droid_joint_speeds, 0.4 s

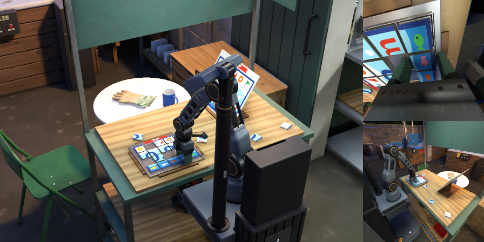R joints -15 14 134 0 32 106, 366 84 48, -1 0 -100, -100 1 1, 62. Torso joints 493. Base. Camera -1122 898 1419, 72 -39 -57, -48 -88 -1

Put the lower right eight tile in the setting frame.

[0.22, -0.18, -0.13, 0.00, 0.31, 0.03, 0.34, 0.000, 0.000, 0.000, 0.000]
